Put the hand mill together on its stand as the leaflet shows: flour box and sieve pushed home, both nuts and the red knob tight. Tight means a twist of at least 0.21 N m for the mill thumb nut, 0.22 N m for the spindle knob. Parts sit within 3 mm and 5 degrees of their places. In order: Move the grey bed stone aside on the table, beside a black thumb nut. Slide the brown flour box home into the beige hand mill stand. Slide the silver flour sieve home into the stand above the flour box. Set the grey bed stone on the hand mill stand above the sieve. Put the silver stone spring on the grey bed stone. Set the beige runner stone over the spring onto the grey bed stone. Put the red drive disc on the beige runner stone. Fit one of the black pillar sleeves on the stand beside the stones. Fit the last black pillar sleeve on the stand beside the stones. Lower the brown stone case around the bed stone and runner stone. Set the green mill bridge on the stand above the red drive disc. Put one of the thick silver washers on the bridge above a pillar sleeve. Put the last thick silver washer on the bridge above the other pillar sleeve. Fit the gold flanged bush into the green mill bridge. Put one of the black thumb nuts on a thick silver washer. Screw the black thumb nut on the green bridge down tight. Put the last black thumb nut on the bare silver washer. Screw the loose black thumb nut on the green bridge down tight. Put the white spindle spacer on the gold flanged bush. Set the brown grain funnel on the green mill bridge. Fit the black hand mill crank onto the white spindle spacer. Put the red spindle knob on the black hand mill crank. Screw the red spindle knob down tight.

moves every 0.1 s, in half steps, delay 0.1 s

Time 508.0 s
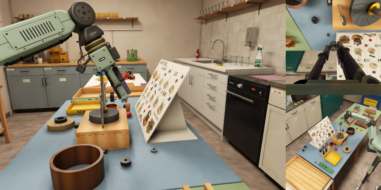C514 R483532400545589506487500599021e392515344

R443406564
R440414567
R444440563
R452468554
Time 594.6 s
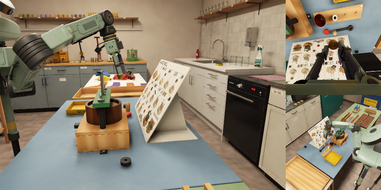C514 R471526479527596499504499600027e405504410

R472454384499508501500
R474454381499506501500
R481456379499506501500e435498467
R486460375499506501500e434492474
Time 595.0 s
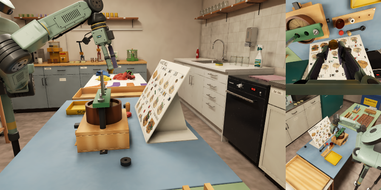C514 R465518458526596498509499600027e395505403

R491464374499506501500e445496479
R497472383500506500500
R501488408
R503502432e476502491
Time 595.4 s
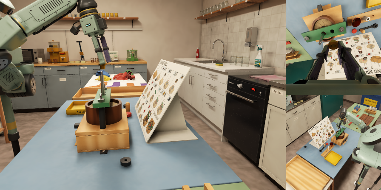C514 R463510432525597497513499599027e384505398

R504506466e481494496
hold
hold
R500500500
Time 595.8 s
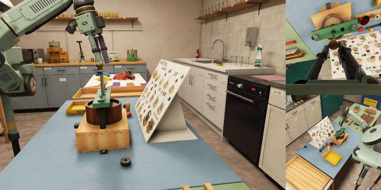C514 R464511422525597497513500599027e380505397

R500500500
R501506501
R504514501
R504520501
R501522501
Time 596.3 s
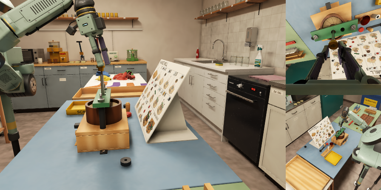C514 R464513423525597497513500599027e380506397

R500528500
R500536500
R500552500e484520488
R500562500e470510488
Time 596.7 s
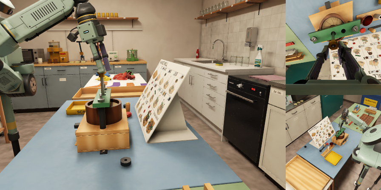C514 R464519423526597497514500599027e379509395

R499564501500500500500e473512488
R499556501e484520488
R499540501
R500524500
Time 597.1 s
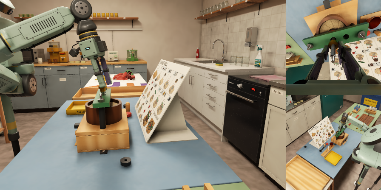C514 R464532423526596496514501599027e374512392

R500518500
R499516501
R499510501
hold
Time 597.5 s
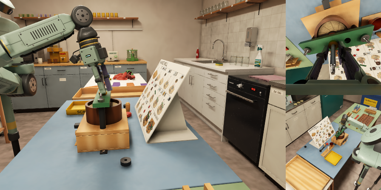C514 R464536423526597496514500599027e374515391

hold
hold
R499502501500500500515
hold
hold
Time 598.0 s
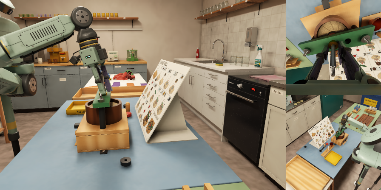C514 R464537423526596496514500599029e374515391

hold
hold
hold
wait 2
R510476501500500500507
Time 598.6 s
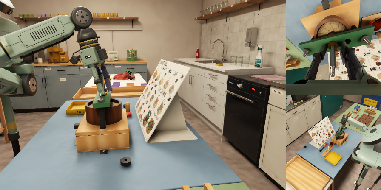C514 R464537423526597497514500599042e374515391

R524454503
R554450512
R582458524
R592466539
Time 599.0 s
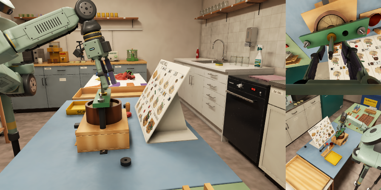C514 R470529424526597497513500599049e380511394

R590470553
R577472567
R563476573
R555476581
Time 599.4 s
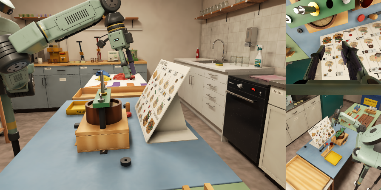C514 R488523435525597497513500599049e399504406

R549480592
R541482603
R532486609
R527490618
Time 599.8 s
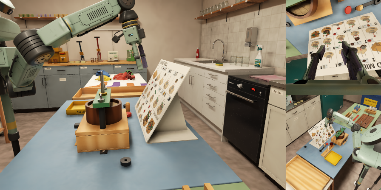C514 R500518457525597497514500599049e415498423

R521494624
R519500632
R516508630
R513514627
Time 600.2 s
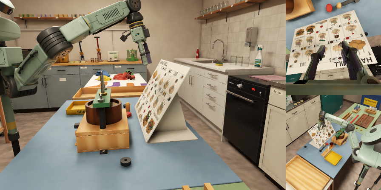C514 R504517481525597496514500599049e422496435

R513520624
R516526618
R518534607
R522540594
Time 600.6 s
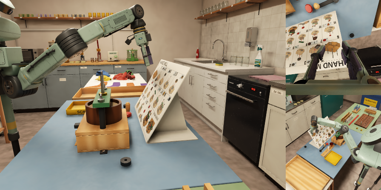C514 R507521508525597496514500599049e431497453

R527544583
R532552574
R538560565
R544570555
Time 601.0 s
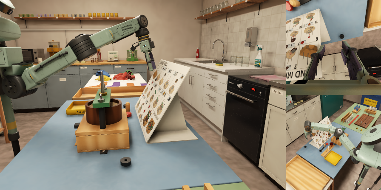C514 R513531526525597496514500599049e437502469

R548576545
R549584532
R547592520
R540598507
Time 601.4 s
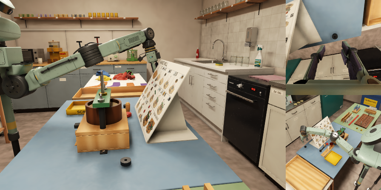C514 R522547537525597496514500599049e440511483

R530598498
R518584492
R507562490
R501532493
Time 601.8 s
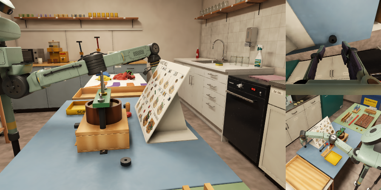C514 R529566537526597496514500599049e443521484

hold
hold
hold
hold
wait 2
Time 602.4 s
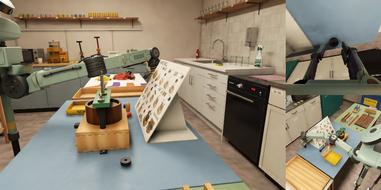C514 R529570536526597497514500599049e444523481

hold
R500518500
R499536501
R499538501
R499524499
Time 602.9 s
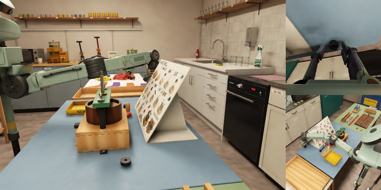C514 R529575537526597497514500599049e444525481

hold
R500502500
hold
R500500500501500501476
R500500500
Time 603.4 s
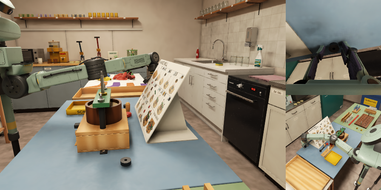C514 R529577537526597497514500599049e445526480

hold
hold
hold
hold
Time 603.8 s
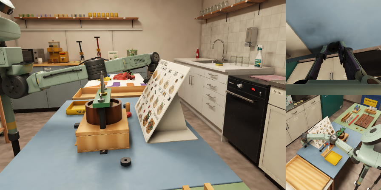C514 R529577537525597497514499599031e445526480

hold
R500500500500500500492
hold
hold
